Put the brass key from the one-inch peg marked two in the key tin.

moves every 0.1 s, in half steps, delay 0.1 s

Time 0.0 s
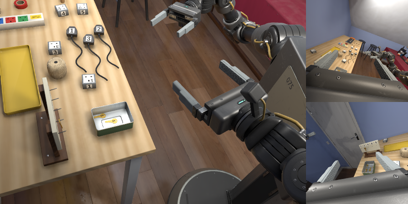C552 R527639438433513427430523568110e618673497 L536596347450514585585491552110e563585225

hold
R495502495502500498500
R487506486503502495500
R472512469509502492500
R454520449514502487486
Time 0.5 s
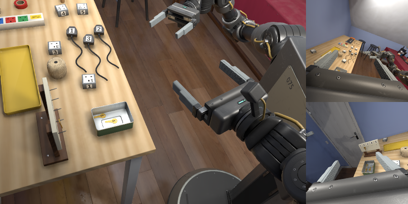C552 R525640436433515428431523569110e616672498 L536596347450514585585491552110e563585225

R446524441515504483500
R446526441515506483500
R452524446516506485489
R452524450516504485500e400462488
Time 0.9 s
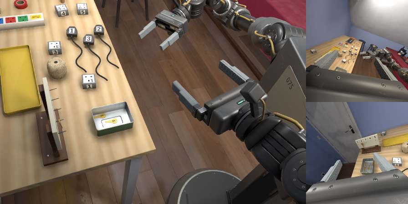C552 R515645424433530432436523573090e603659503 L536596347450514585585491552110e563585225

R450526448515504483500e379490463
R447526445515506483488
R442528437519506482500e372474444
R434532429521506480489e368450435
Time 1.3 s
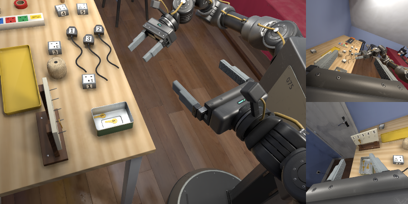C552 R504650413436545438441522578073e581655497 L536596347450514585585491552110e563585225

R431536425523508480500e376434431
R429538425523510480488e384428423
R428538428523510480500e395424415
R428540430523508480489e406422409
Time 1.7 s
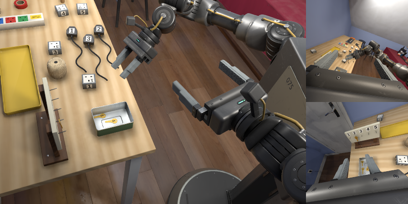C552 R490658398441563450448518584050e555643483 L536596347450514585585491552110e563585225

R428542430523508480500e418422405
R427546432523510480500e424424396
R427548436523512482500e433422386
R430550440523512482500e443430374
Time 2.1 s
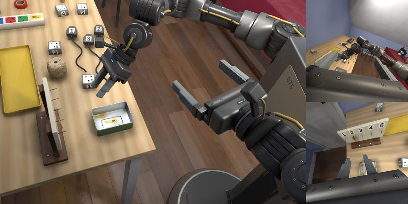C552 R474667384448578465456511589039e537627464 L536597347450514585585491552110e563584225

R431546445521510484500e454448372
R439550456518508487497
R454540470512506490500
R472530483509504492500
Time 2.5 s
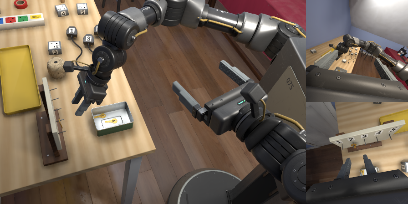C552 R461677374456588481462502593036e527617438 L536596347450514585585491552110e563585225

R489516494
R498506498
hold
hold
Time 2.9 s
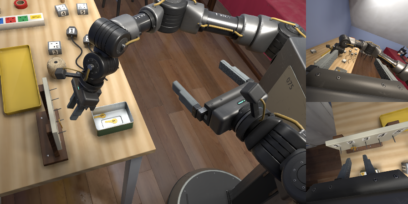C552 R458680372458589484464500593036e526617430 L536596347450514585585491552110e563585225

hold
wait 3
R495504495
R488510490500500500496
R479520484
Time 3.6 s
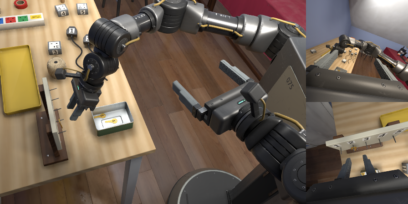C552 R458680372458589483464500593036e526617430 L536596347450514585585491552110e563585225

R470526481
R469526483
R474522489
R480518493
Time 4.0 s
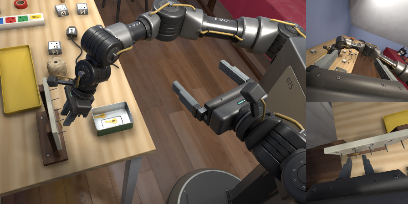C552 R452685368458589483464500593032e525620422 L536596347450514585585491552110e563585225

R487512494500502502500
R494506499
R500502498500500500497
R500500500
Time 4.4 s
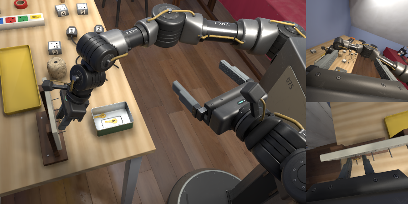C552 R449687367457589484464500593032e525621418 L536596347450514585585491552110e563585225

R500498500500500500497
hold
R500498500500500500497
R500500500
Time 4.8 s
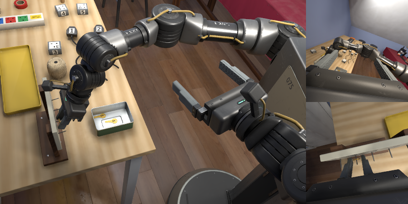C552 R449687367458589484464500593027e525621418 L536596347450514585585491552110e563585225

R500500500500500500497
hold
R500500500500500500497
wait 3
R507498503
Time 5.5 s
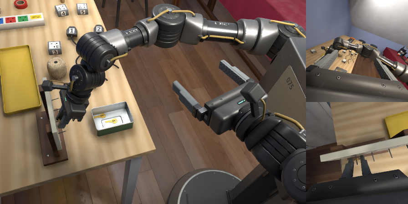C552 R449687367458589484464500593021e525621417 L536596347450514585585491552110e563585225

R515496505
R520496507
R520496511
R526494511
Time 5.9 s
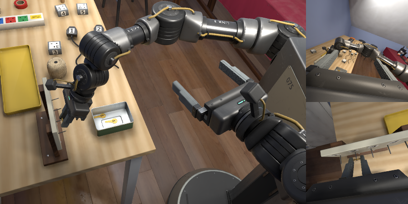C552 R452687368458589484464500593021e525621421 L536596347450514585585491552110e563585225

R535494516500504500500
R551494525502508498500
R568494536501512496500e508488557
R582498550501516494500e512470565
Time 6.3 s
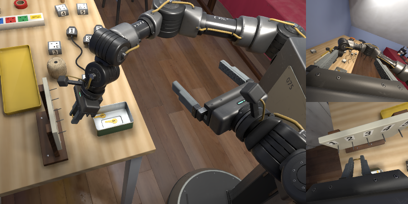C552 R461686372457589486468500595021e526621429 L536596347450514585585491552110e563585225

R592508558501520494500e516458568
R591522563501522492500e516456556
R586536562503522491500e518470552
R570546550503520491500e513488536
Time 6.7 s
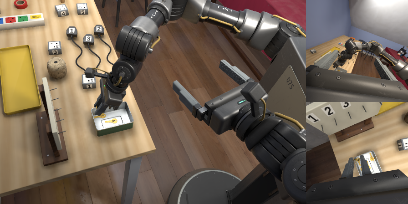C552 R479688384459591492481500598021e529614443 L536596347450514585585491552110e563585225

R552550537501516494500e508494521
R533542523501512494500
R519528513
R509514504
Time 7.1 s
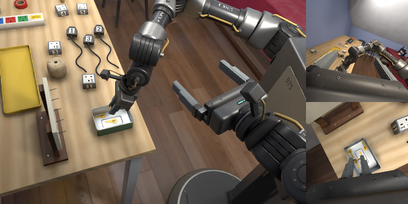C552 R488697391462593497492500600021e531613448 L536596347450514585585491552110e563585225

R502506502500502500500
hold
hold
hold
R498508500
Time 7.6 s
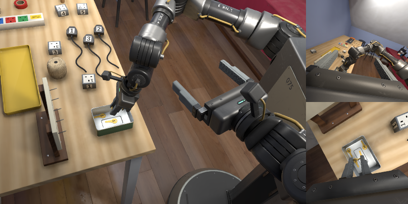C552 R489698391462593497493500600021e531614448 L536596347450514585585491552110e563585225

R494520501
R492538499
R492552499500502500500
R496556499
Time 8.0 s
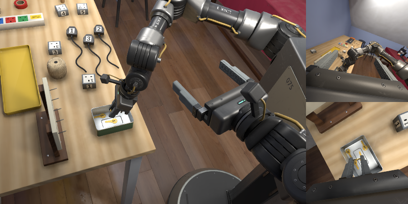C552 R488704391463593497493500600021e530617447 L536596347450514585585491552110e563585225

R496550499
R496538501
R492526501
R486516499
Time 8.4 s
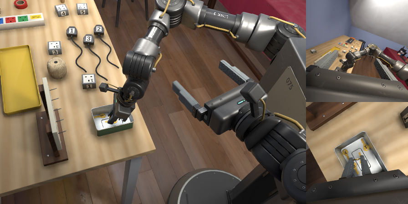C552 R487713391463593498494500600021e529624446 L536596347450514585585491552110e563585225

R479512498
R479514498
R482518499
R486518501
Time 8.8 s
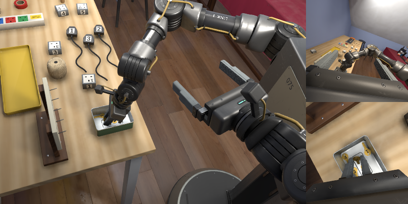C552 R482716391463593498494500600021e529626445 L536596347450514585585491552110e563585225

R488514500
hold
hold
hold
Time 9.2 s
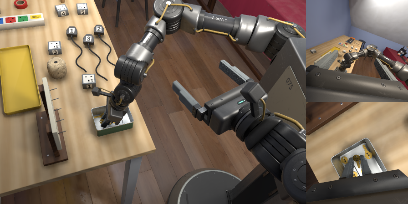C552 R480719391463593498493500600021e529628443 L536596347450514585585491552110e563585225

R500500500500500500515
hold
hold
hold
hold
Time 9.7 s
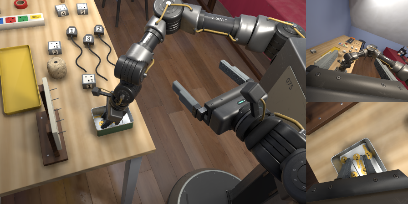C552 R480719391463593498493500600036e529628443 L536596347450514585585491552110e563585225

hold
R500494500
R500486500
R502468500
R504446501e501460506
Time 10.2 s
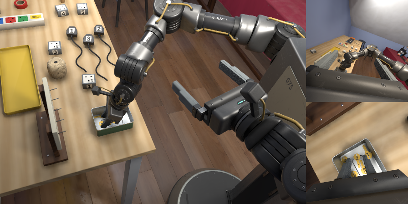C552 R481717391463593498493500600036e529628443 L536596347450514585585491552110e563585225

R510426500e504446509
R519414503e507438515
R527408503e509436515
R533408504e513430516
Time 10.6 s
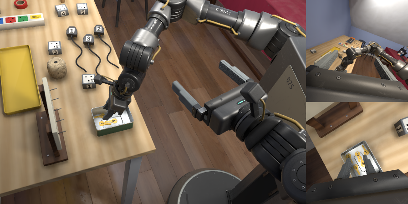C552 R483701391462593497493500600036e529618446 L536596347450514585585491552110e563585225

R537414503e514424510
R537426503e516426507
R533446502e513446506
R523466502e513458504
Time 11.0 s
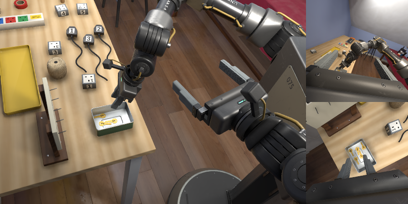C552 R491685392462592497493500600036e532603448 L536596347450514585585491552110e563584225

R513480502
hold
hold
R500500500
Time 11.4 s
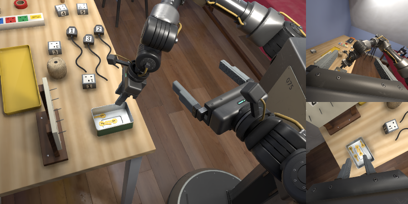C552 R493681392462593498493500600036e534597449 L536596347450514585585491552110e563585225

hold
hold
hold
hold
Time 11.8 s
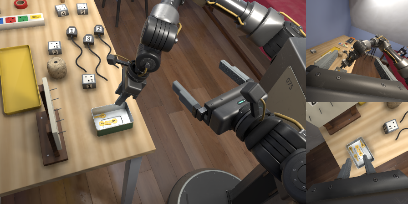C552 R493681392463593498493500600036e534597449 L536596347450514585585491552110e563585225

hold
hold
hold
hold
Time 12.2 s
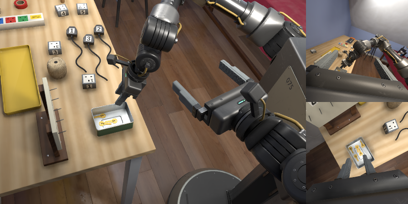C552 R493681392463593498493500600036e534597449 L536596347450514585585491552110e563585225

done
